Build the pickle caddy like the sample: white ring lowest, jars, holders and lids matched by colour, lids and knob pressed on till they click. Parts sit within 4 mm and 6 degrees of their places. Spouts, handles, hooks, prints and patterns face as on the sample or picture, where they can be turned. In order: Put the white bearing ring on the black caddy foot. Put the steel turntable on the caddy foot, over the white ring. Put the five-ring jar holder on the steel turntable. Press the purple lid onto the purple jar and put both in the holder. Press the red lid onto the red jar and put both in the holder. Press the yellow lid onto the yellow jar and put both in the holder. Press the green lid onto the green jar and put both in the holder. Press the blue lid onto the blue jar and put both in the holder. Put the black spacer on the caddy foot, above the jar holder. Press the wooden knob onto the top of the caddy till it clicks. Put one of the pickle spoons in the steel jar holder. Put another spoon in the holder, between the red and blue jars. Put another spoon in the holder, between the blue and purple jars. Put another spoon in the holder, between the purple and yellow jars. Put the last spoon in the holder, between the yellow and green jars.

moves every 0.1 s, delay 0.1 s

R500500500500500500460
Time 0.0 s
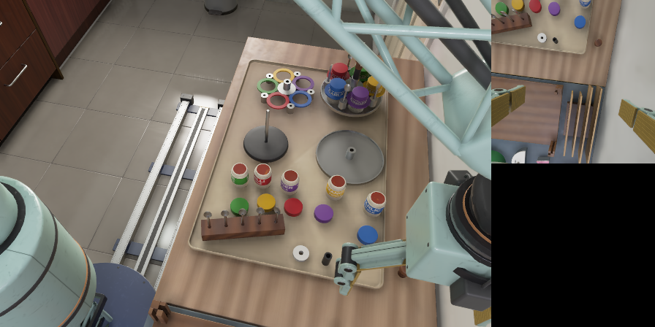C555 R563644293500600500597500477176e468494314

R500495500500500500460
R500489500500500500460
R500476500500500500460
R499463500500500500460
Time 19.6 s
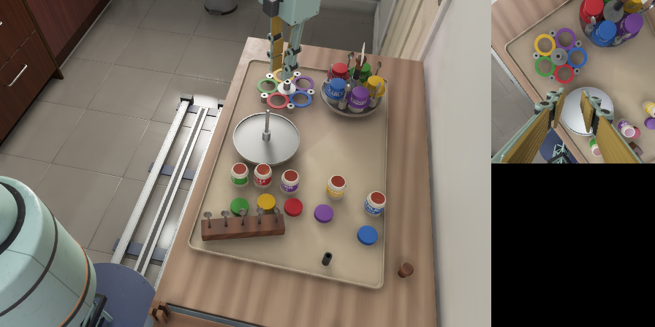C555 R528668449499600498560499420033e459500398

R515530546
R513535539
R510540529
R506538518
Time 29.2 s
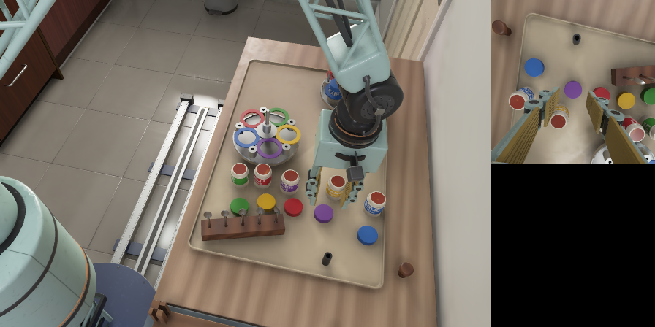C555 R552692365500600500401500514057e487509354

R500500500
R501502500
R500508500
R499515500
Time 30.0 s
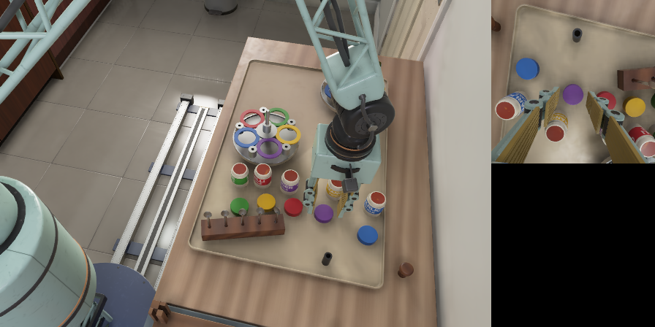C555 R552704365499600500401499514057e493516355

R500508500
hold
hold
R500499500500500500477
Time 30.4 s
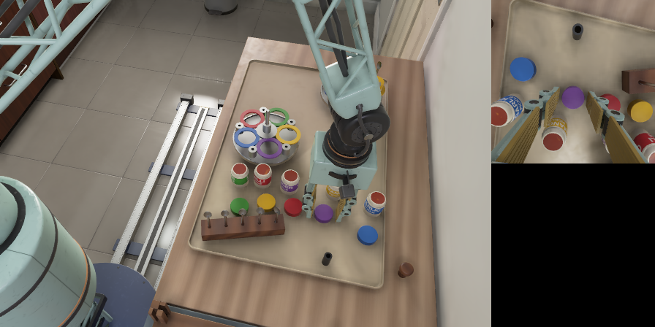C555 R552707365500600500401500514057e496519356

hold
hold
hold
hold
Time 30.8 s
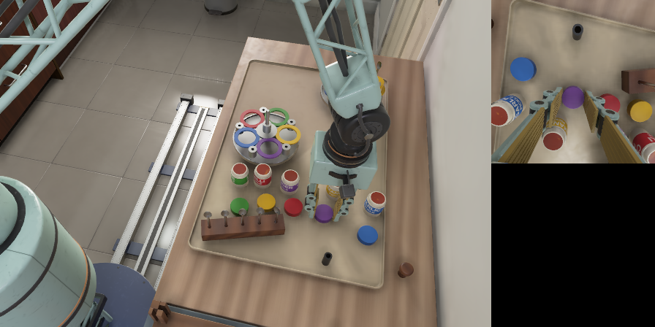C555 R552707365500600500401500514045e495519356

hold
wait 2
R500495500
R500488501
R498478502
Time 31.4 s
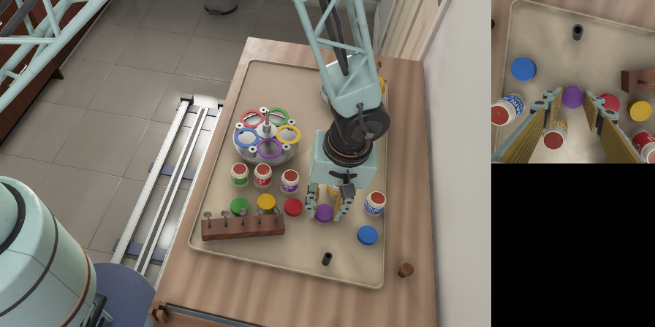C555 R552706365500600500401500514044e495518356

R494472505
R485470514
R477473523
R470478529
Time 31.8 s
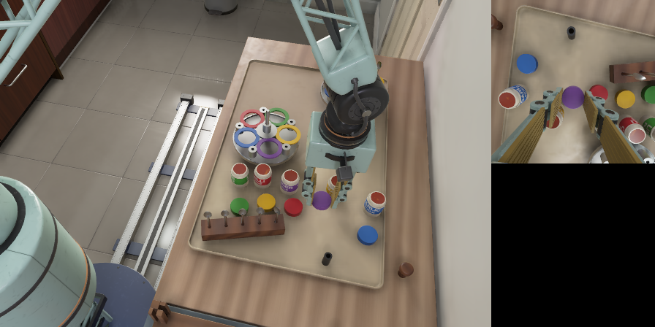C555 R547694369501600500401500515044e487510356

R468481531
R470489529
R475497523
R485505515
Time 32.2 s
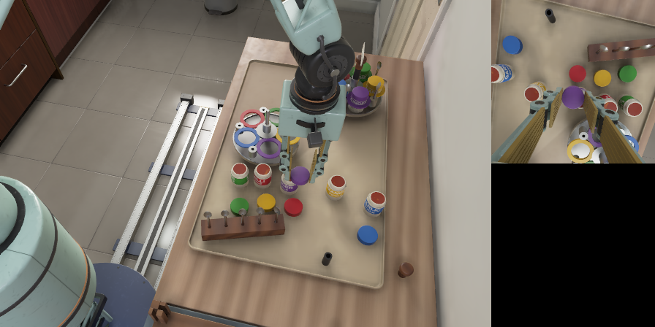C555 R535688381501600499401501514044e477502364

R492508507
R497507503
hold
hold
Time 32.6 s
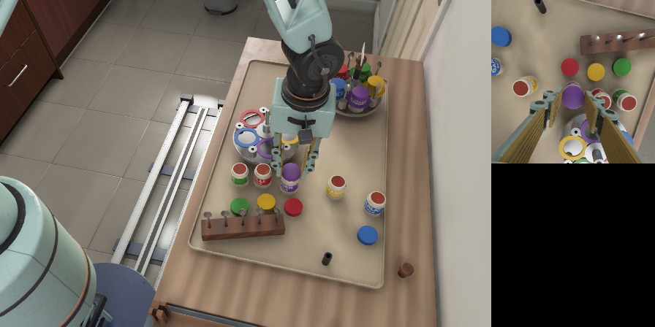C555 R531690384500600500401500515044e476503367

hold
R501503500
R501507500
R501511500
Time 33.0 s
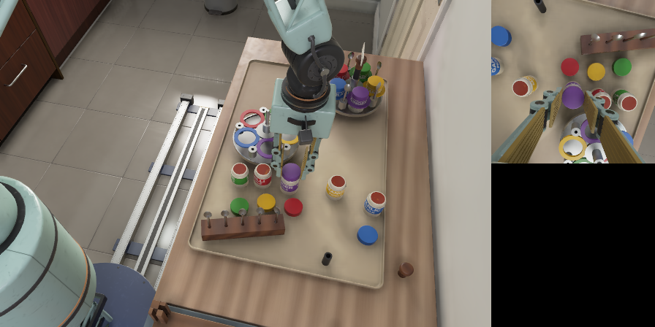C555 R532691384500600500401500514044e477503367

R500512500
R500513499500500499500
R499514500
R500515500
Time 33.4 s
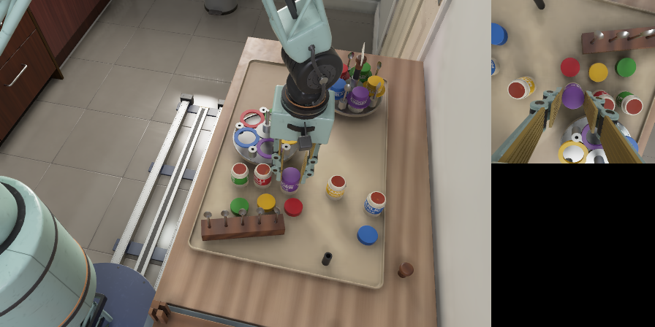C555 R532695384500600500401500514044e480506368

R500519500
R500520500
hold
hold
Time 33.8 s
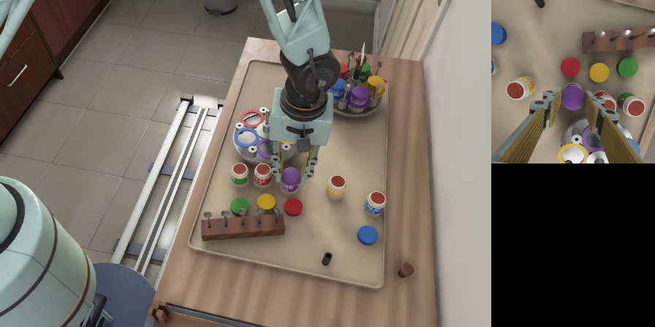C555 R532697384500600500401500514045e481507369

hold
R500505499
R500498499
R499491500
R499484500
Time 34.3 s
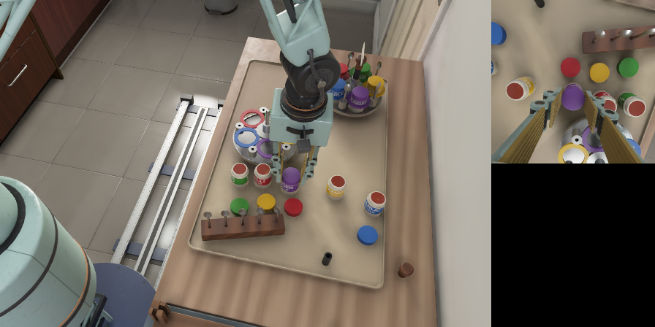C555 R532697384500600500401500514044e480507368

R500487500
hold
R500500500
hold
